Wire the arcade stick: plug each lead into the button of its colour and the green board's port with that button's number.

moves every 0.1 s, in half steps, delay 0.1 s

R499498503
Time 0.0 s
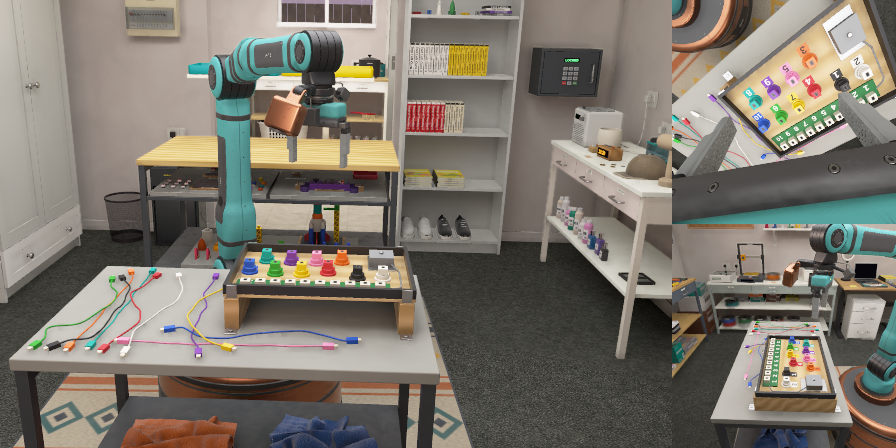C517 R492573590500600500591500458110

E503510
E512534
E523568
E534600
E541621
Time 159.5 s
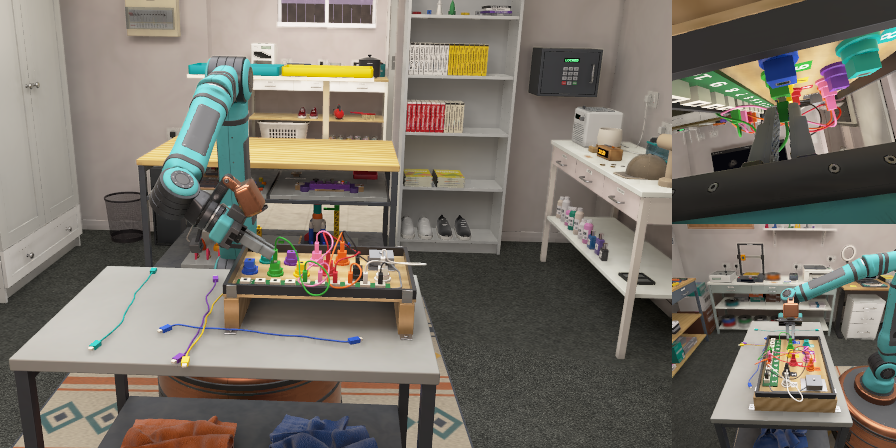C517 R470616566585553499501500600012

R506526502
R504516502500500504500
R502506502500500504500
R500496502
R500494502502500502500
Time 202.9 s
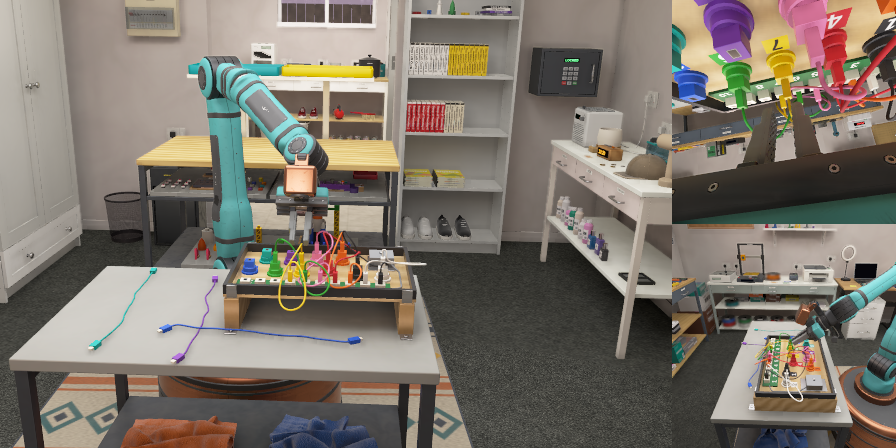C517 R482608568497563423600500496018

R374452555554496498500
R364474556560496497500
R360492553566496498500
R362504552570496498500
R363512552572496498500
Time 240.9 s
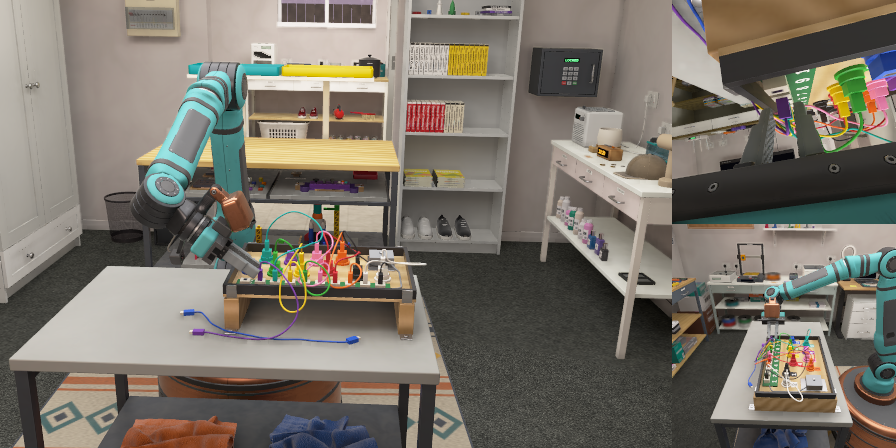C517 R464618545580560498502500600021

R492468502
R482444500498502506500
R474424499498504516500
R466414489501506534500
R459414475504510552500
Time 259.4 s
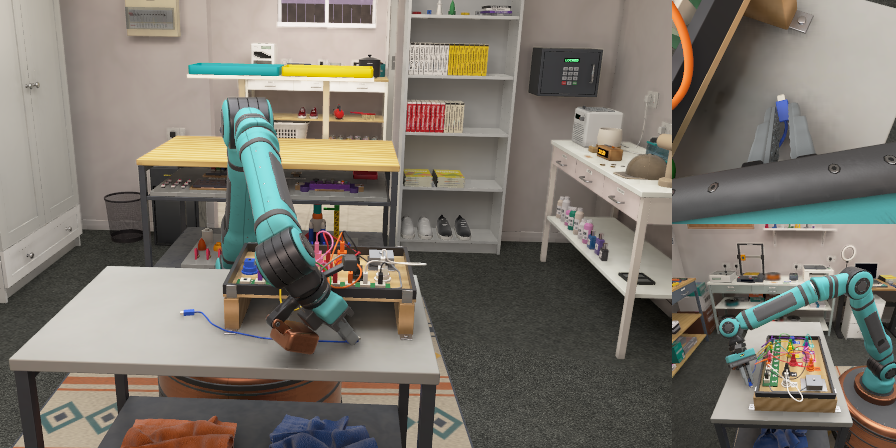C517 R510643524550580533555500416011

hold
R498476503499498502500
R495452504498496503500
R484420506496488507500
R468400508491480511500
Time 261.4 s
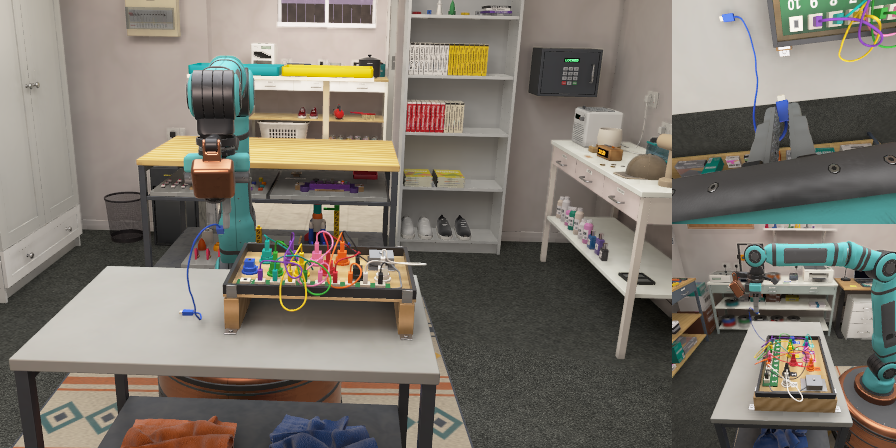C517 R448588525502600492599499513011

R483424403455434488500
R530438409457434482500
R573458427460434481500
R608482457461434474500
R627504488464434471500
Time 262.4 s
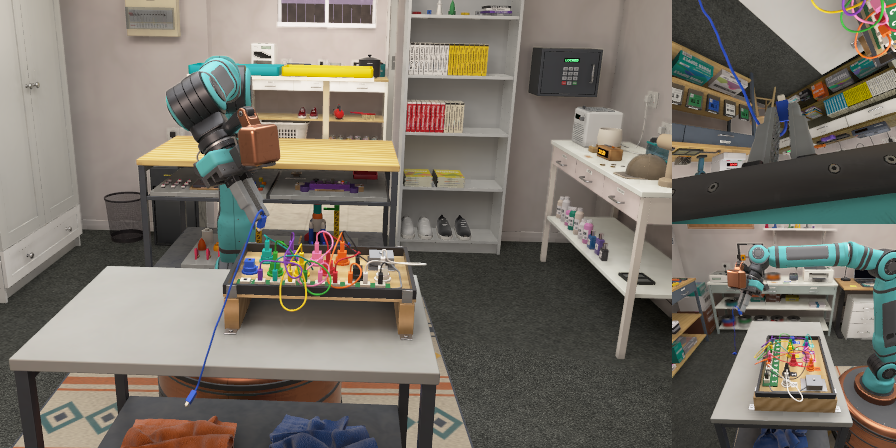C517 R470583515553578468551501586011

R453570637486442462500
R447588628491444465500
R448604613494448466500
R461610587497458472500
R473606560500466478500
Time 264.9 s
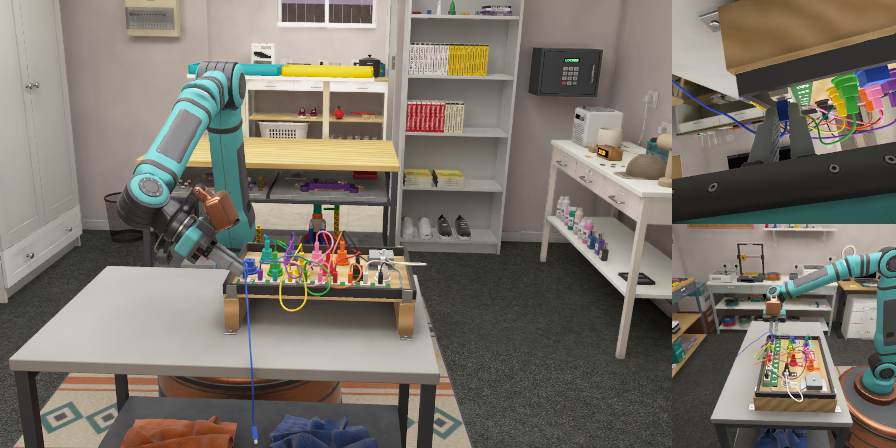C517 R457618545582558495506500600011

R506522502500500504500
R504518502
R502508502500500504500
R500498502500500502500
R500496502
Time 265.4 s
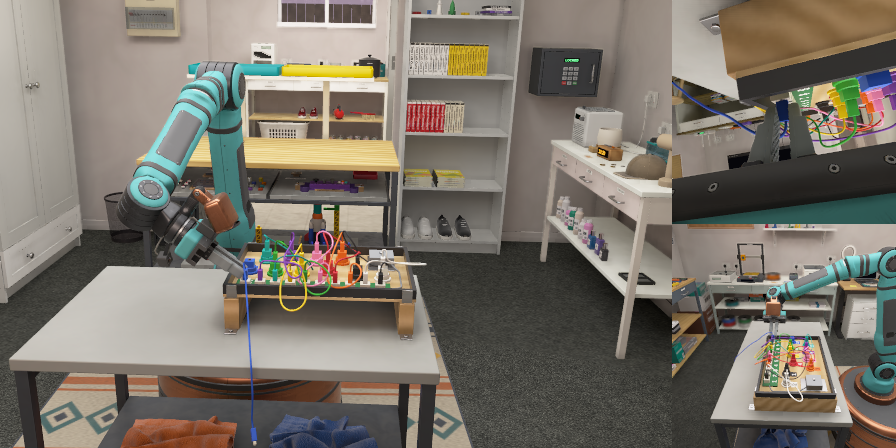C517 R457619545582557495506500600011

hold
hold
hold
R500494502500500500510
hold
hold
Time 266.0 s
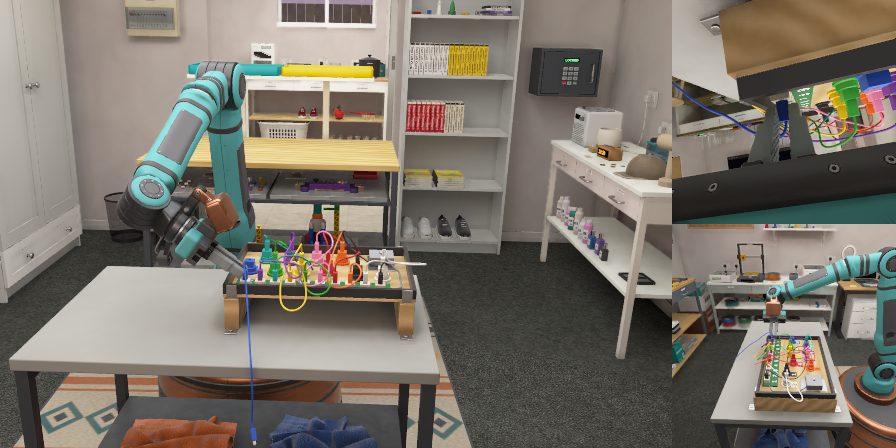C517 R457619545581558495506500600013

hold
R496488504
R492468504
R487442509
R485416517
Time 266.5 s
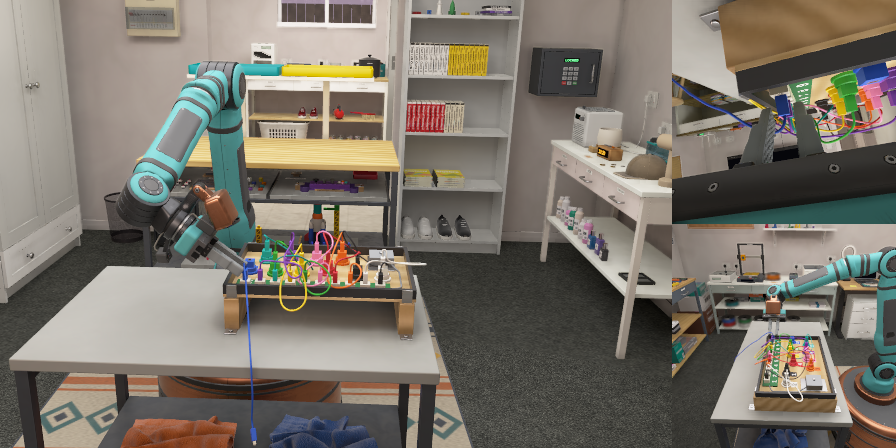C517 R457616546581558495506500600021

R500406538
R525412571500498500500
R553436601500498502500
R572468624
R578496632500498504500
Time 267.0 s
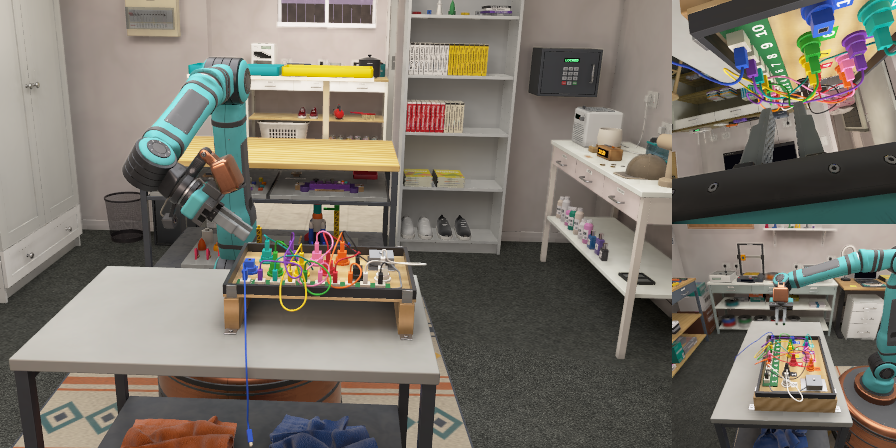C517 R460601556581559495506500600021

R572516632
R561530617500496502500
R545540596
R529542567500498502500
R516538541
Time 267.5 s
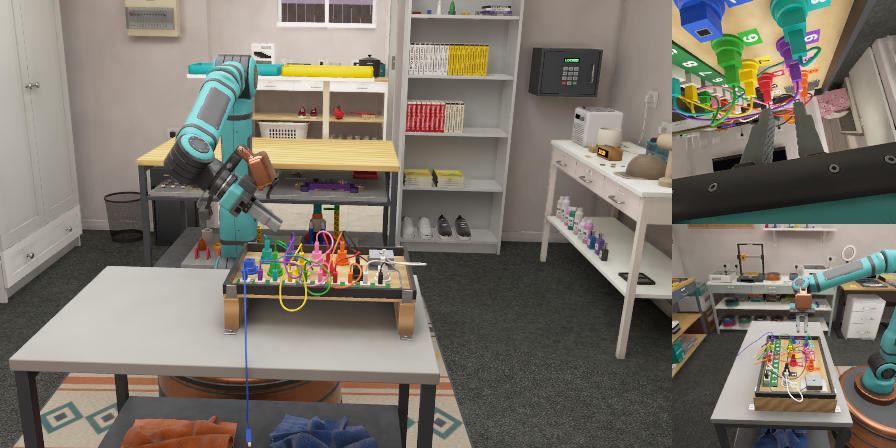C517 R472604578580560496504500600021

R509526522
hold
hold
hold
hold
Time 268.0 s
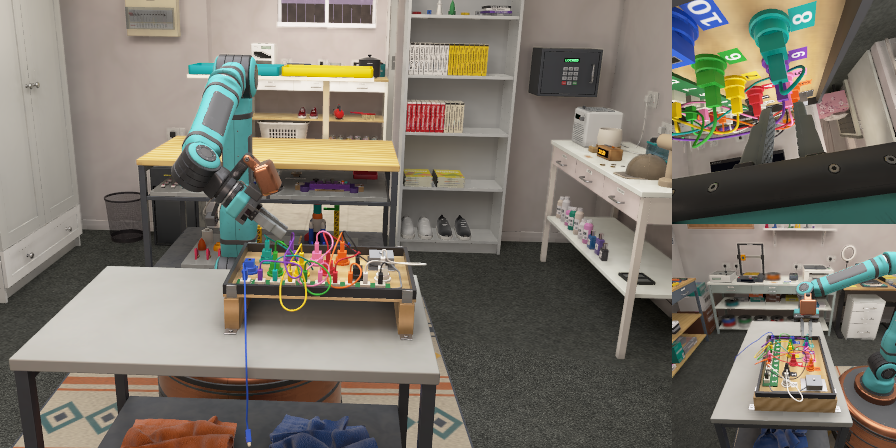C517 R475610583580561497504500600021

R502504502
R506510502
R512518502
R514524501
R514524501
R512522502
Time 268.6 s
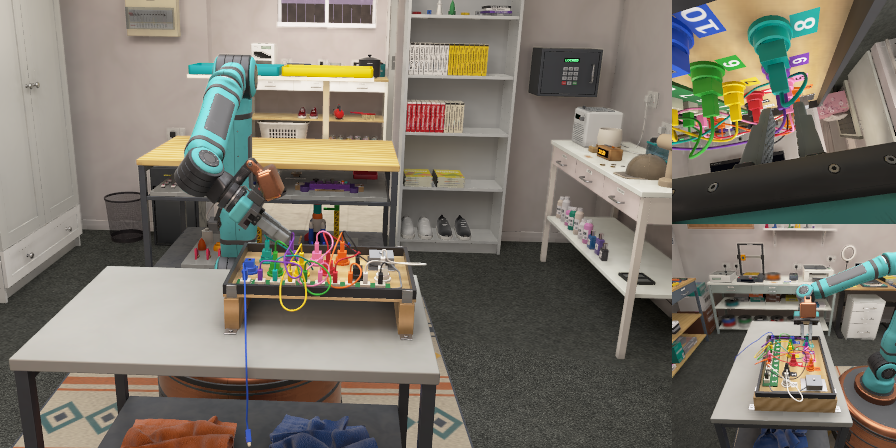C517 R476613583579561497504500600021

R510516502
R506512502
hold
hold
hold
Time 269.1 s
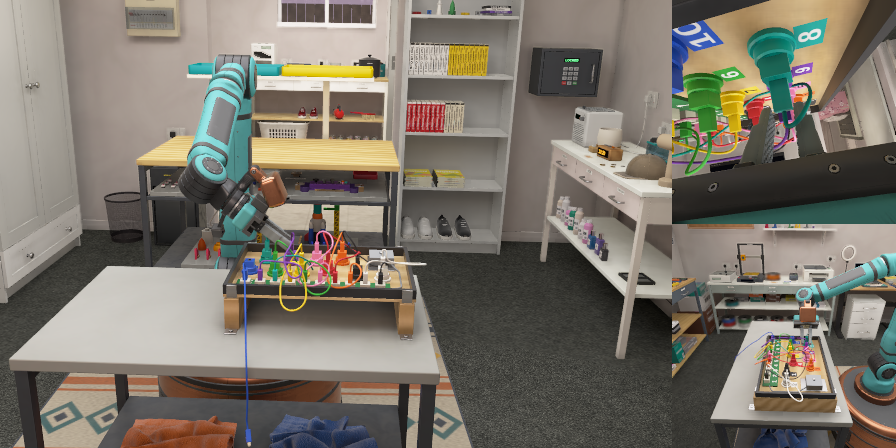C517 R478616582579561497504500600021

R500498502500500500479
hold
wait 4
R500504502
R502512502
R504520502500500502500
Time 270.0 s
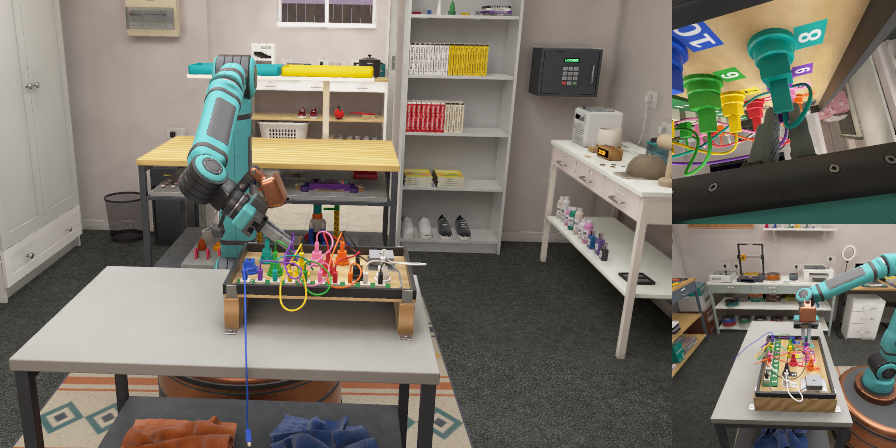C517 R478617582580561497504500600011

R506526502
R506524502
hold
R504516502
R502508502
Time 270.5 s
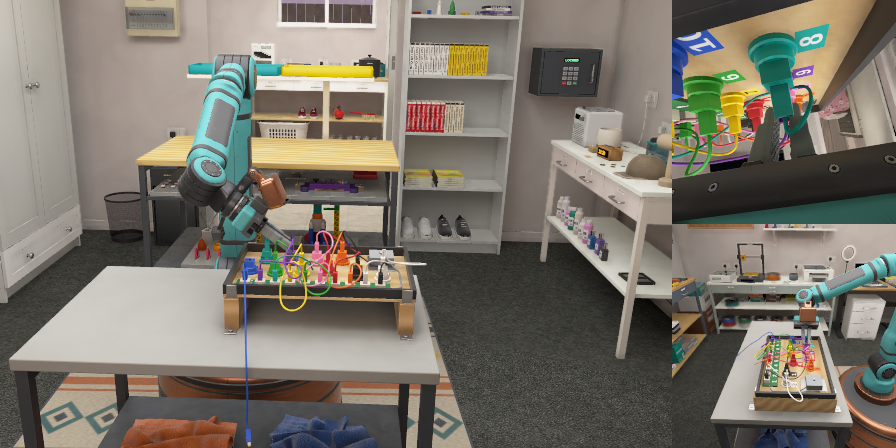C517 R478617583581559496504501600011

R500502502502500504500
R500498502
R500496502
hold
hold
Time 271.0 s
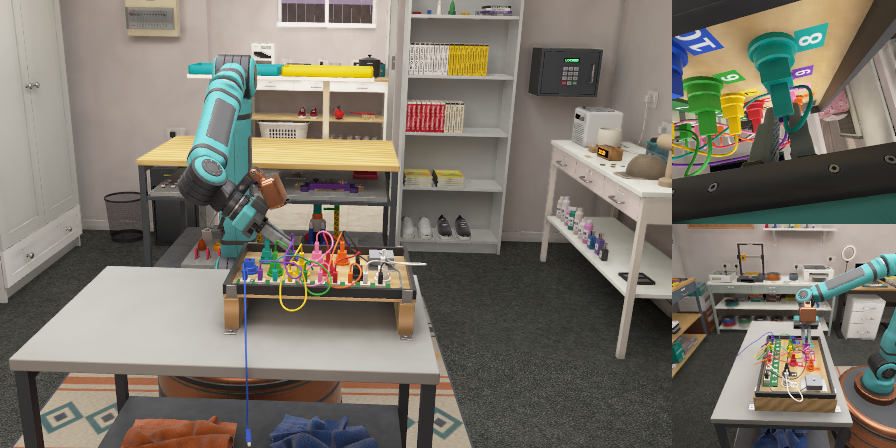C517 R478617582580560497504500600011

R500496502498500500510
hold
hold
hold
R498494502
R494478502
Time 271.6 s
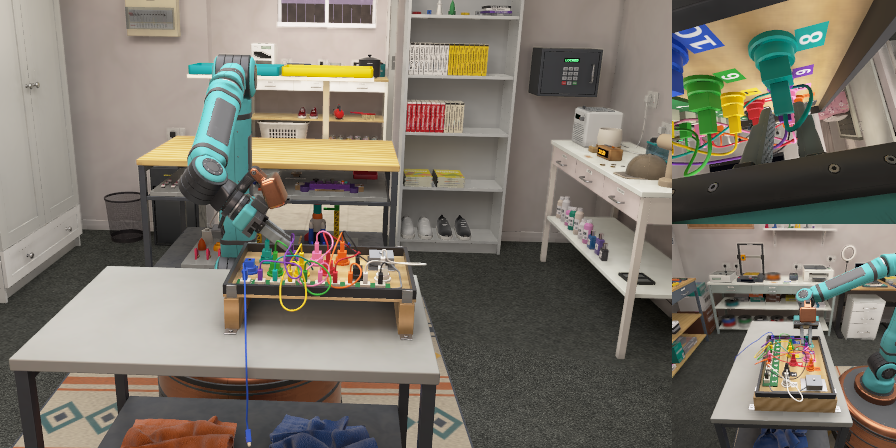C517 R478617582580561497504500600021

R488458498
R479434487500494502500
R475418471500486508500
R474416439500472514500
R475426408498460522504
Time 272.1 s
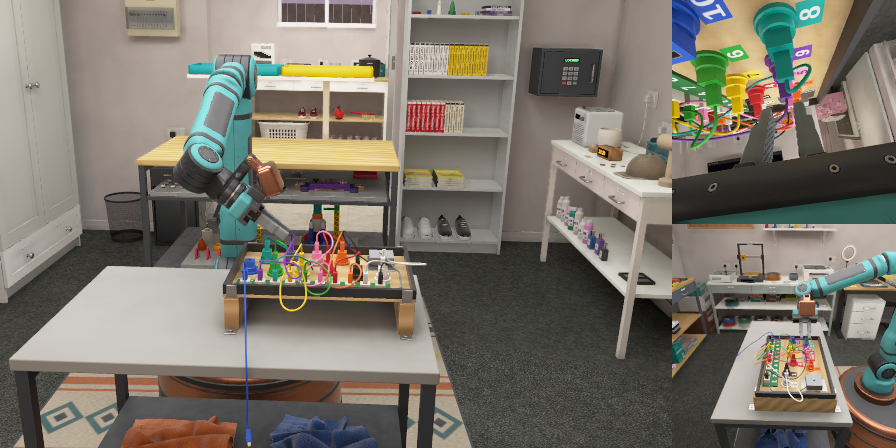C517 R475609581579561499501501600021

R481450382497450526500
R486474371494444530500
R491494369492440529500
R493506371489436530500
R491514376486436529500
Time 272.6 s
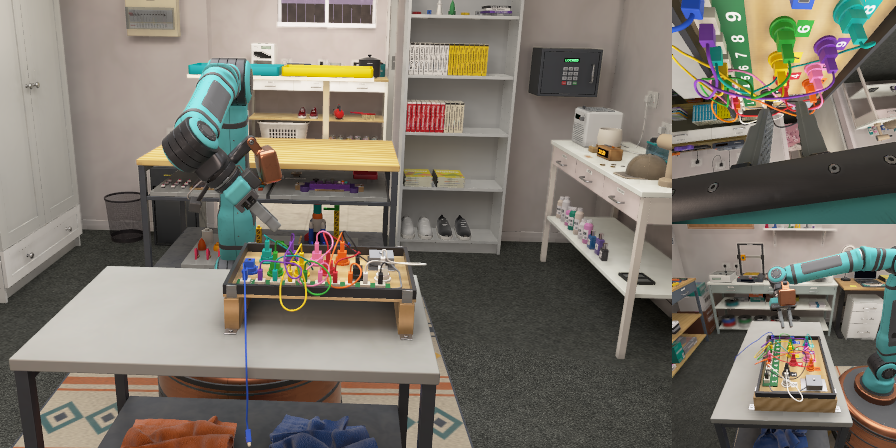C517 R472599559564574520469501595025

R490520379483434530500
R486524382481434528500
R485528383478434526500
R483534382476436524500
R481540383474436522500
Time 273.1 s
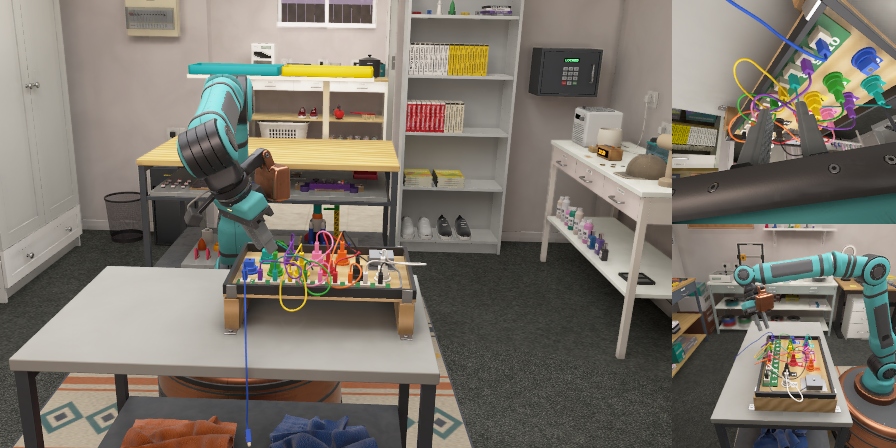C517 R469603534535587533431500572025

R480550384471438518500
R479562387470438517500
R482574398472444512500
R484584414474450511500
R488586438479460506500
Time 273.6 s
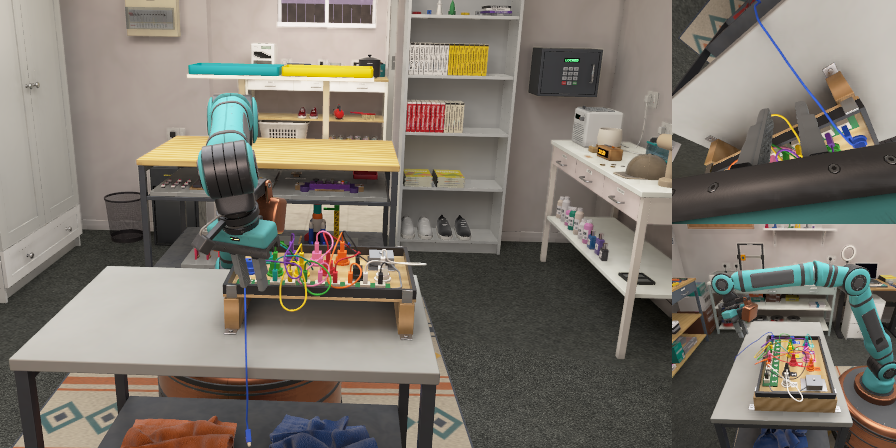C517 R466614511511596526407500537025

R491580461483470506500
R495562481
R496542493494490501500
R498524498
hold
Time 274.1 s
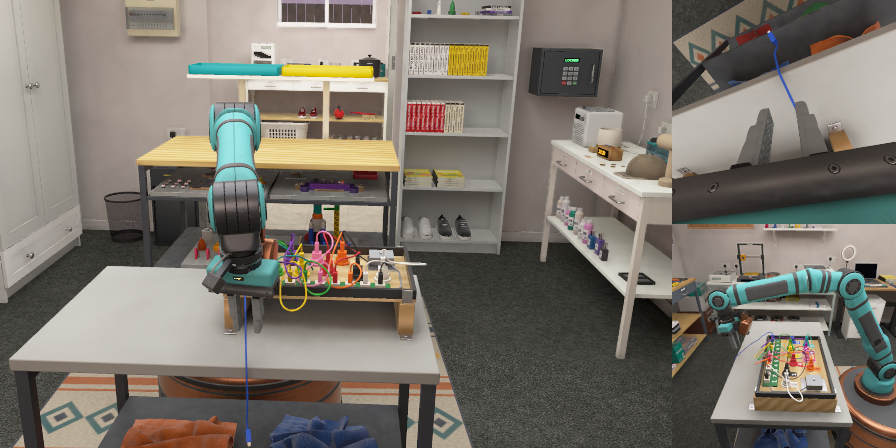C517 R464629503503598518402499518025

hold
hold
hold
R498510502
R498522502
R496540501
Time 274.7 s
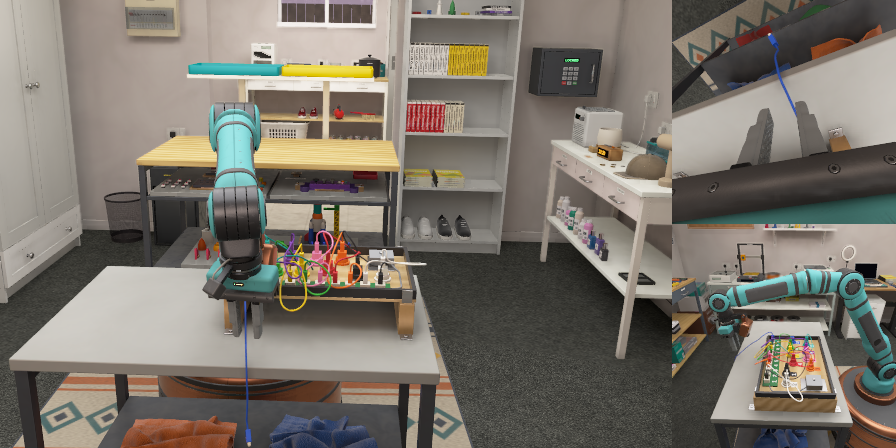C517 R464631502503598517401500517025

R496550499
R494552499
R496546499
R496536499
R496524501498500500474
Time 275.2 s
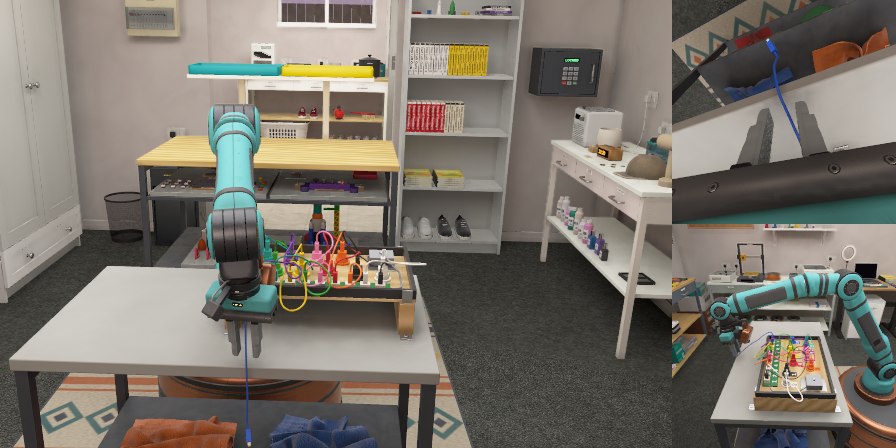C517 R464640502503598517401500517025

hold
R498504502
hold
hold
hold
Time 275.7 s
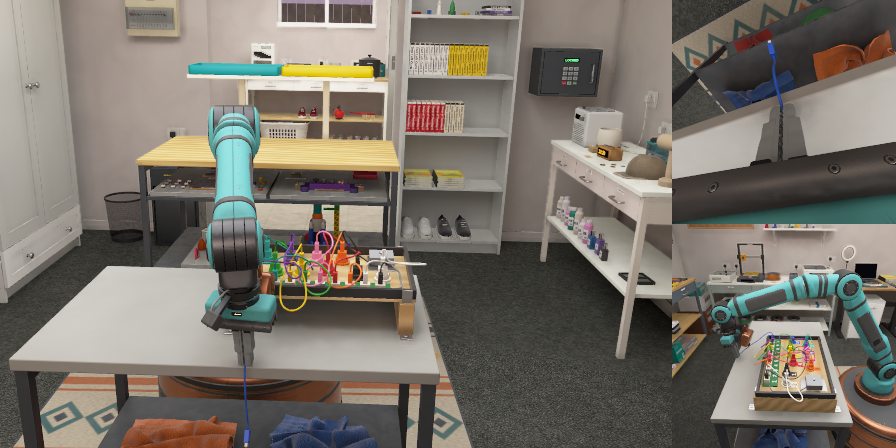C517 R463644502503599517401500517001

hold
hold
R498494502
R498478500500504500500
R496458499500506500500
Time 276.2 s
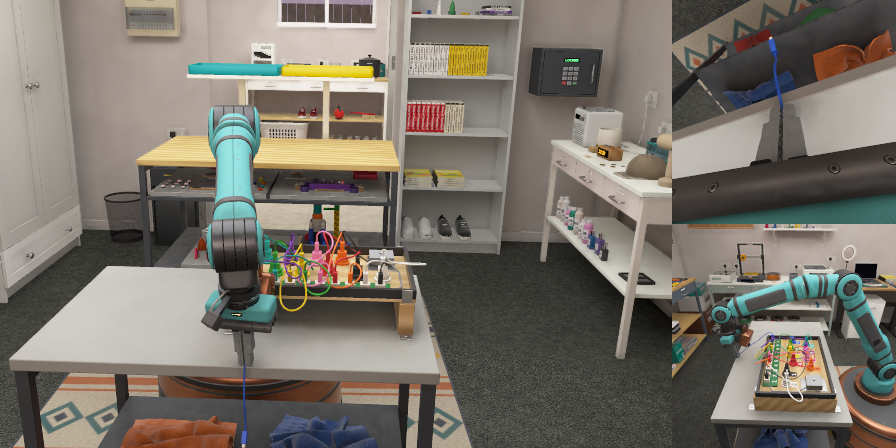C517 R463644502503599517401500517001

R493428497500512500500
R491404498500516500500
R487382498498524500500
R482370500498532500500
R476368502496544501500
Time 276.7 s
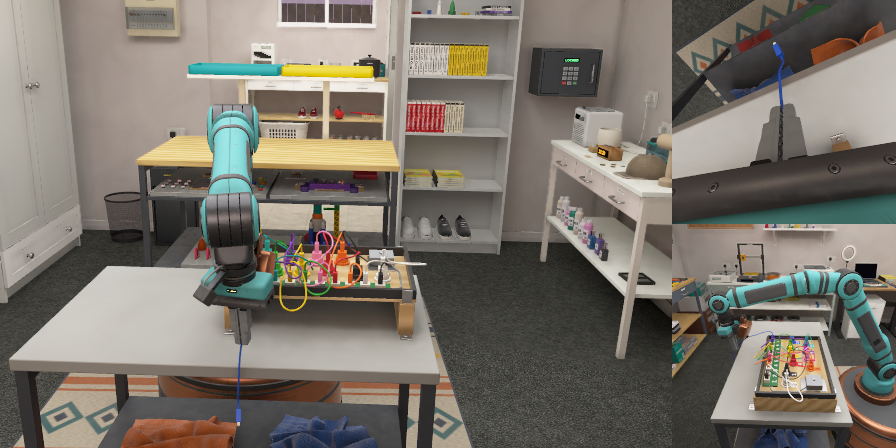C517 R462631501504599517403499525001

R469374508496554501500
R461392515496564501500
R451412523496572502500
R443436529497578502500
R436458531497580502500
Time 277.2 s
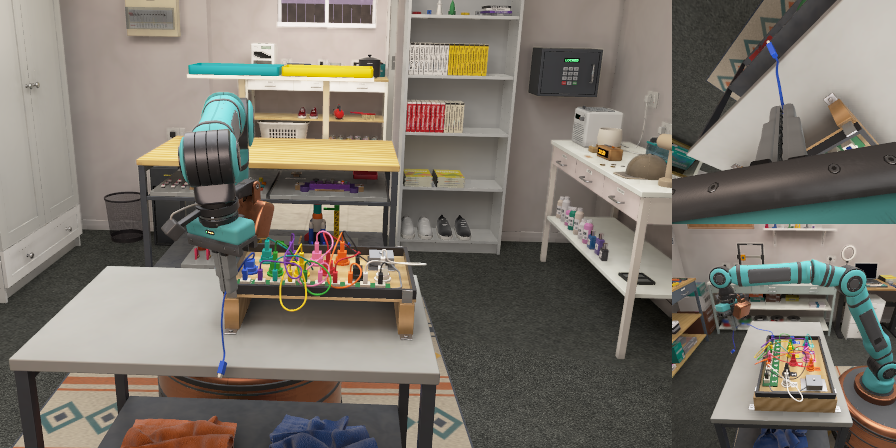C517 R456608502508599512419499559001

R433476534497582503500
R428488536497582503500
R428496540498582503500
R427500542498582504500
R428504544498582504500
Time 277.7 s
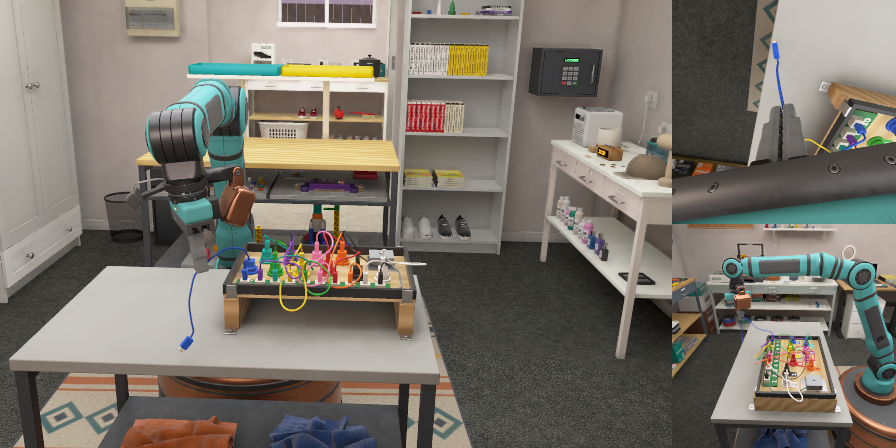C517 R443603508511599505462500593001

R429506547499580504500
R434506546499576504500
R440506545500572504500
R448506541500562502500
R459504535500550502500
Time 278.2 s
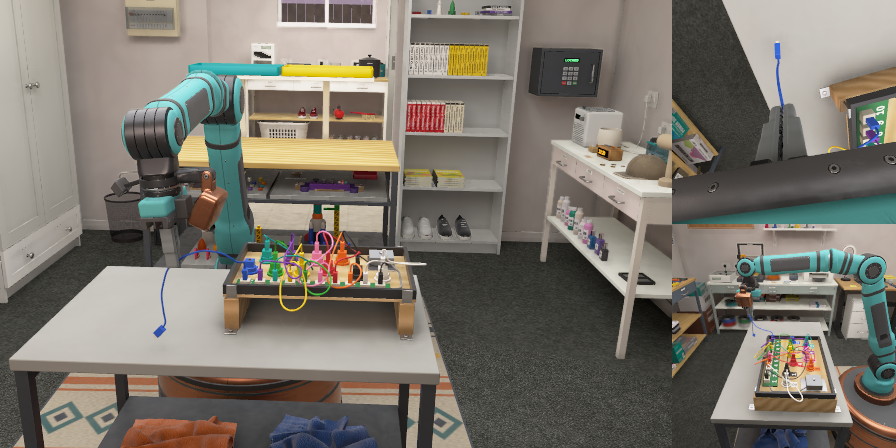C517 R429605516509600498515500599001

R469502526500536502500
R478500517501524502500
R489500511500514500500
R494498507
hold
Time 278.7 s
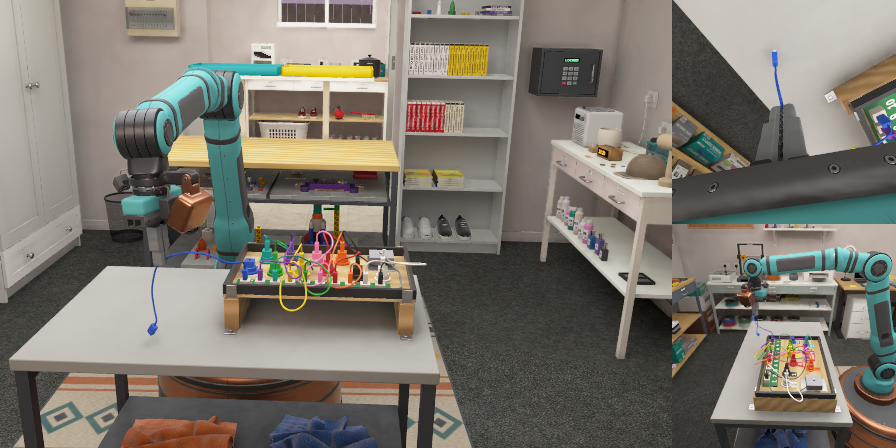C517 R423606521508600497540500592001

hold
hold
hold
R503512501
R505528498501500502500
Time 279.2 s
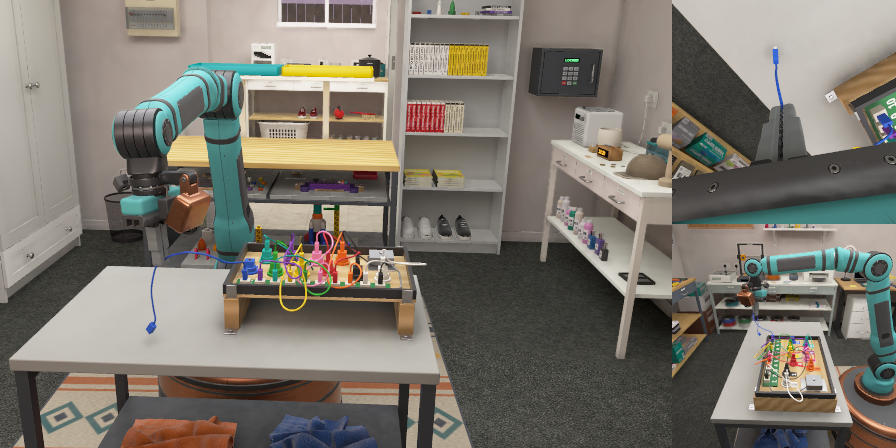C517 R423606521508600496541500591001

R518546492502500505500
R532558483504500509500
R547562477506500513500
R557560470507500515500
R560560468506500517500
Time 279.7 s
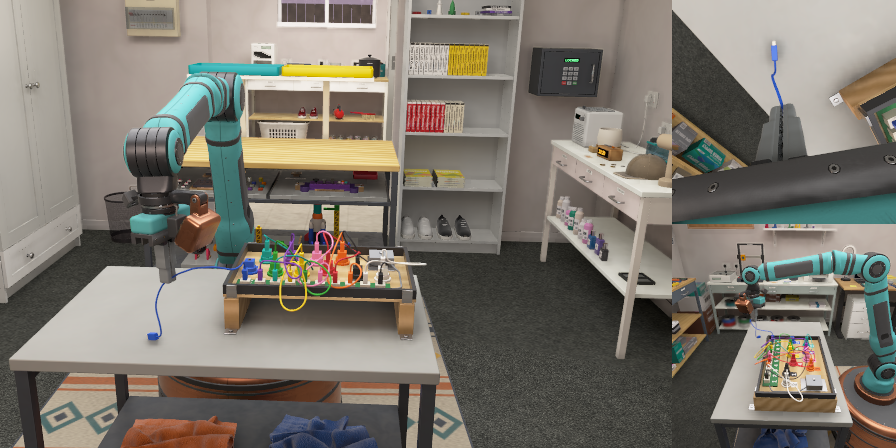C517 R427615519504600498541500591001

R560560468506500517500
R556564473507500515500
R552568474507500515500
R547574479507500515500
R546576479506500513500
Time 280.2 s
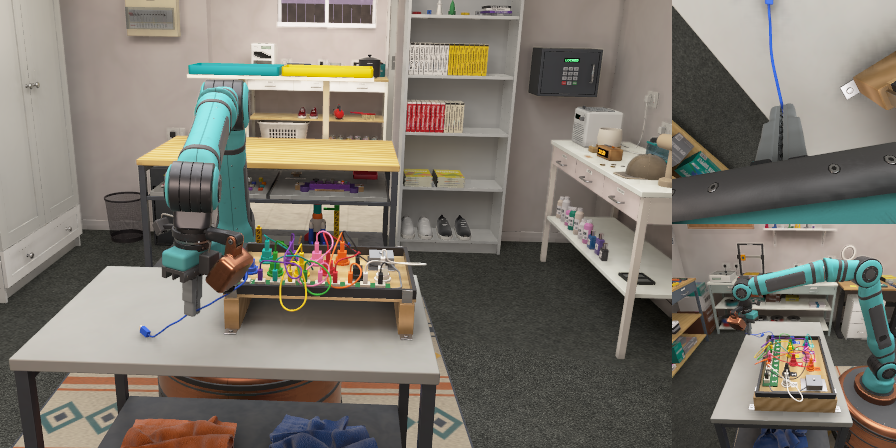C517 R439627513493600503541500591001

R537568485505500511500
R529558487504500509500
R521540493
R514526496502500504519
R508514499
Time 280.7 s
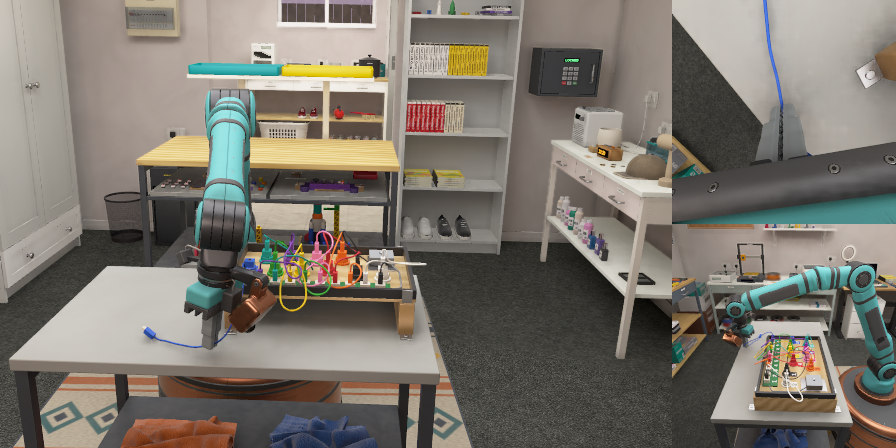C517 R446641509485599507541500591001

hold
hold
hold
hold
R499494503499500503500
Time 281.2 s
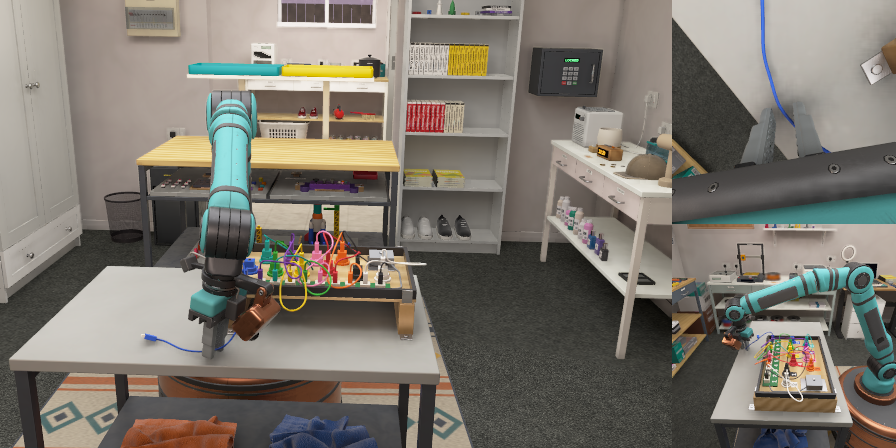C517 R447643509484599507541500591020

R494482505501500506500
R484468509506498513500
R468450517510494522500
R452442526514488531500
R438442534514482537500
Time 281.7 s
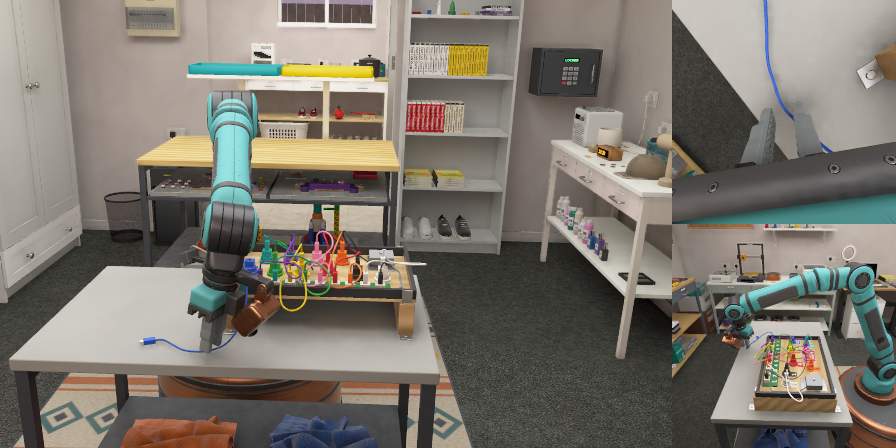C517 R445639509479597509540500592020

R429446538514478540500
R427456539513476540500
R430466537511478538500
R437476534508480533500
R448480529506482527500
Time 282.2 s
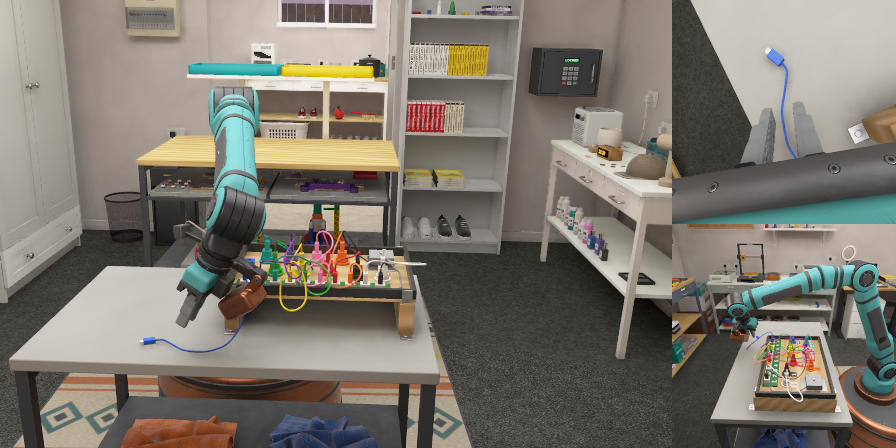C517 R434631515456589513528500596020

R460486522505486519500
R474490514503490514500
R486494509
hold
R497496505
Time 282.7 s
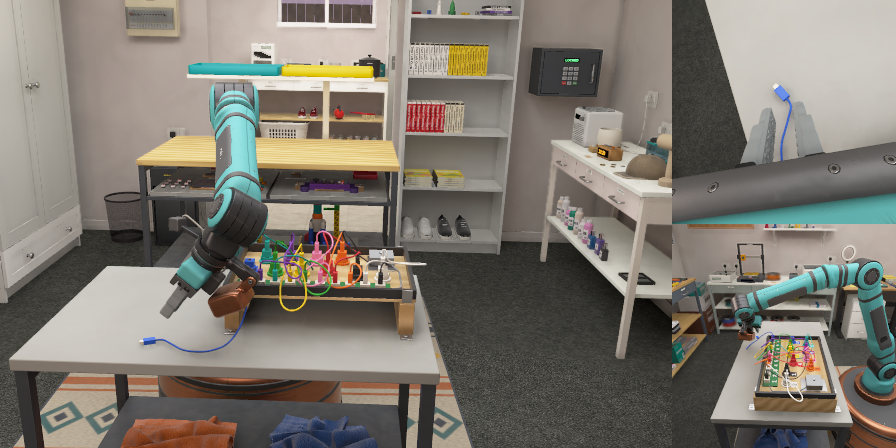C517 R425628520441580511518500598020

hold
hold
R486506503500490500505
R470518503500478500500
R452534506500466500500
R444546506500460500500
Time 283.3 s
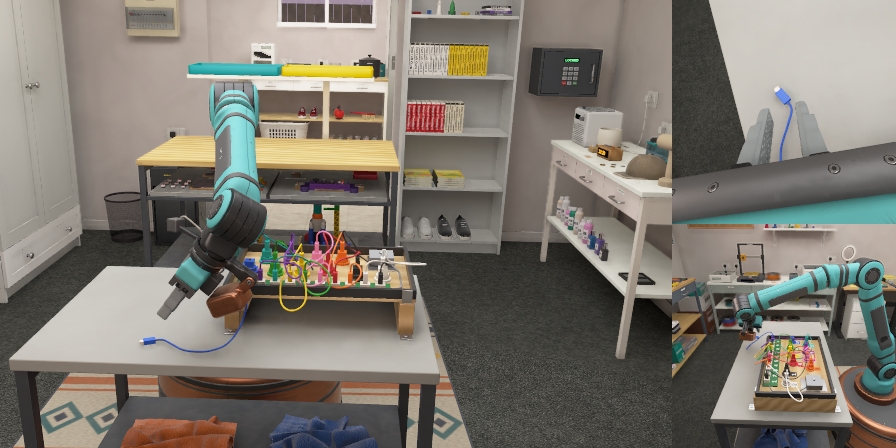C517 R423629520440580508514500599025

R454558506500466500500
R470560503498476500500
R486552504
R494538502
R498520502500498500500
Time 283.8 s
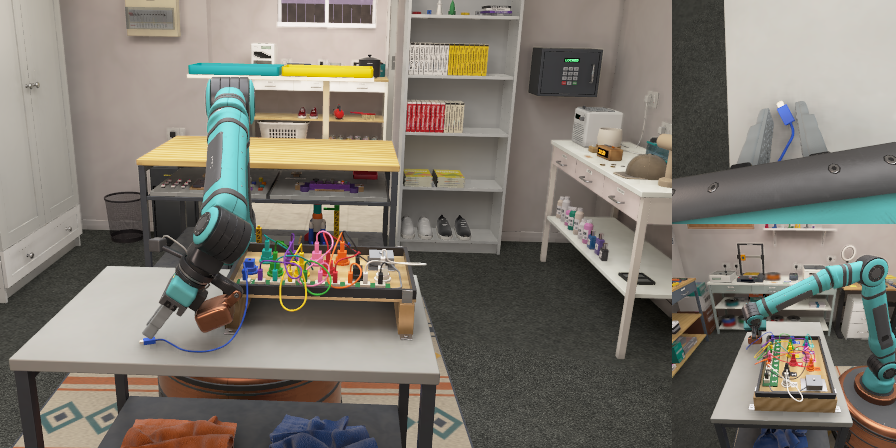C517 R416639520440580496494500600025

hold
hold
R498498502500500500474
hold
hold
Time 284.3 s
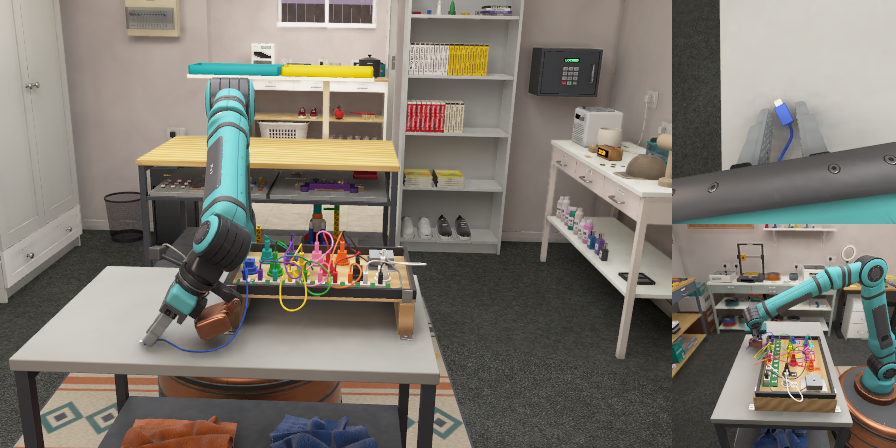C517 R415643520440580496493500600017

hold
R500498504
hold
hold
R500494502
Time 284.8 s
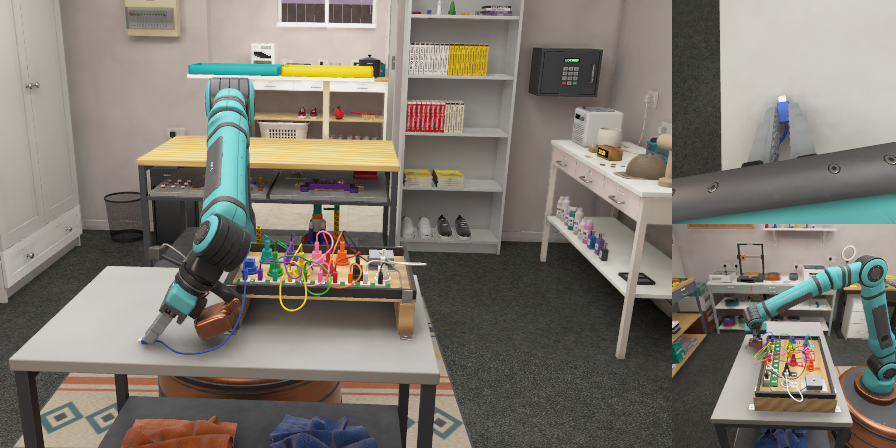C517 R415643521439579496493500600012

R502476504500500496500
R504452506501500492500
R507420511501502484500
R511396515500502474500
R519372519501504460500
R526354528501506448500
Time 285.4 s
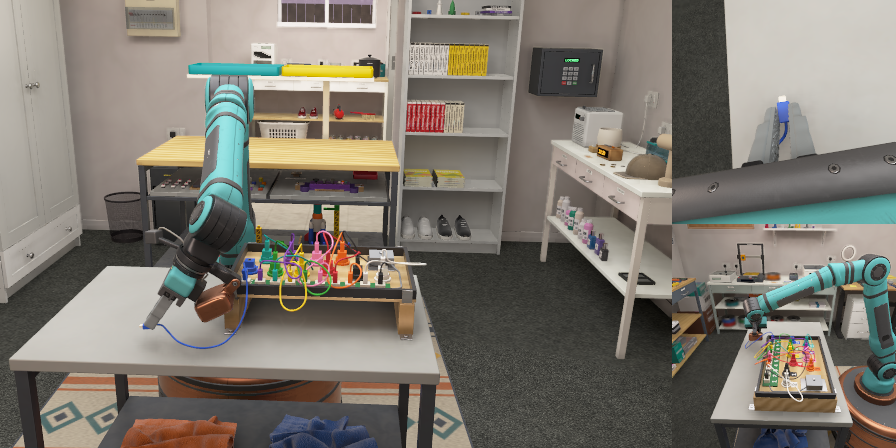C517 R416633522445584496493500600012

R538350536504506436500
R548354546504506430500
R564374559503506426500
R576392572500506424500
R588414586500508422500
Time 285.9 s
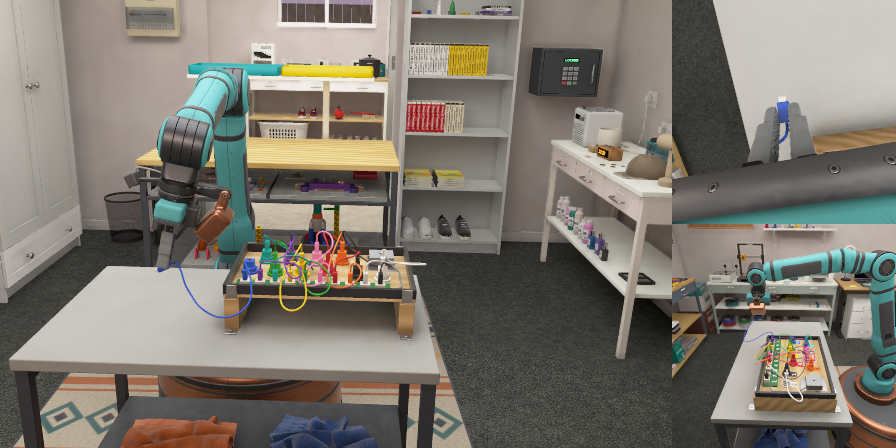C517 R424606529482598500497500600012

R595430595499508420500
R597444603500506420500
R597452607499506420500
R596464615499504422500
R591482618498504424500
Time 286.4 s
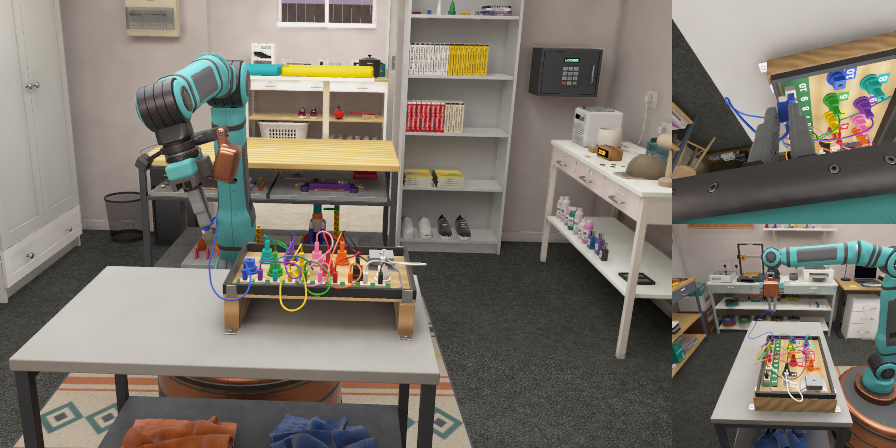C517 R442593546534594499502500600012

R579528608498502428500
R563576590498502432500
R542606561498500444500
R525612537500500458500
R511590518501500476500
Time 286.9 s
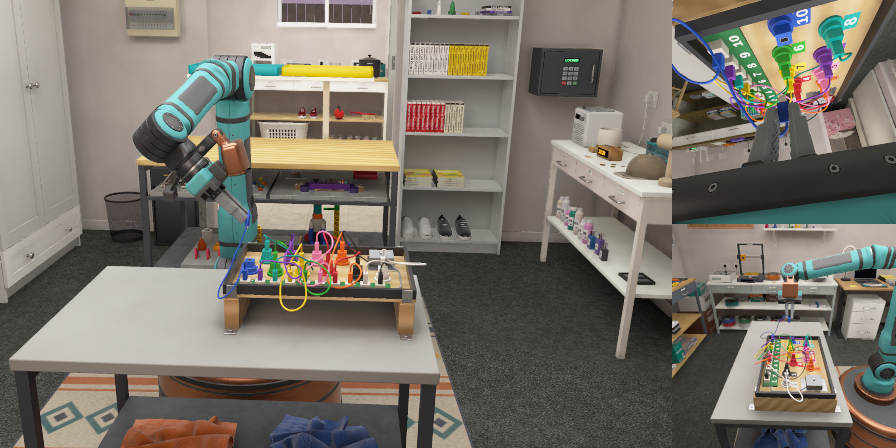C517 R456597564571571497504501600012

R504564510
R500534506500500496500
hold
hold
R500500502
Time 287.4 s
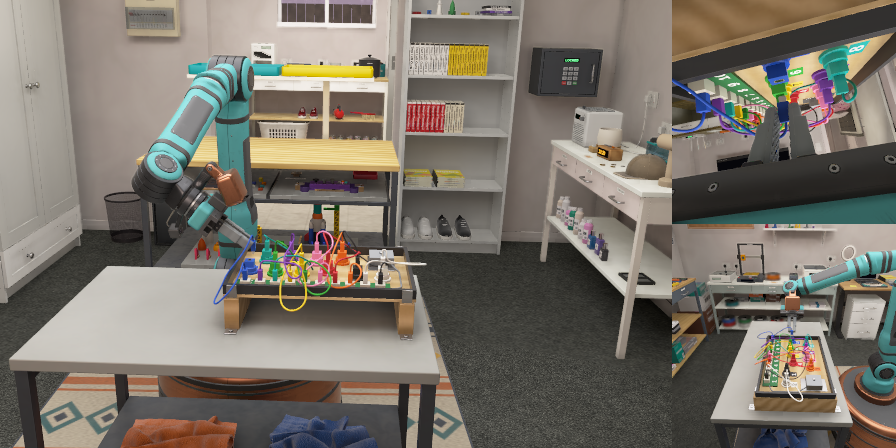C517 R458612568580560497503500600012

hold
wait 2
R492498504
R484500507
R484506507
R490514504
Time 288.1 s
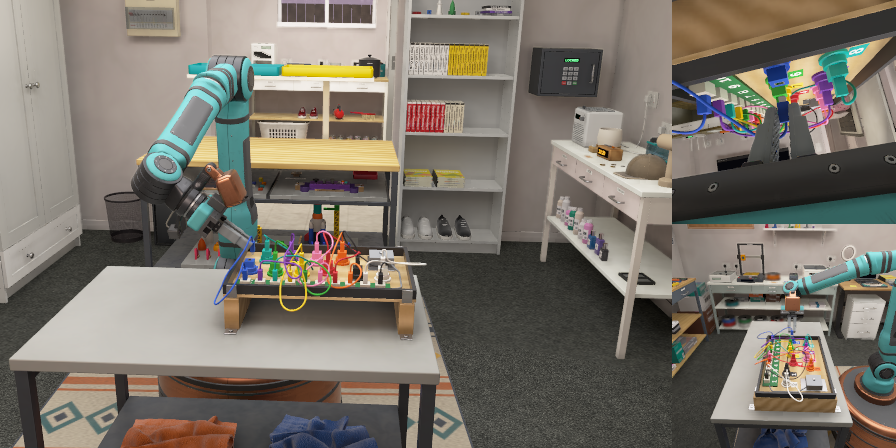C517 R457612568580560497504500600012

R496518502
R500518502
R500518502
R502520502
R504522502500500502500
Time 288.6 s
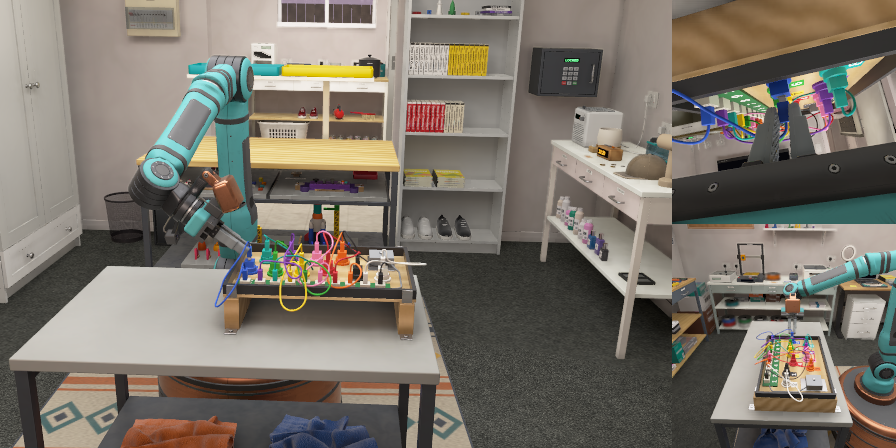C517 R456616568580560497504500600012

R504528502500500504500
R506526502
hold
R502508502
R500498502502500502500
R500494502
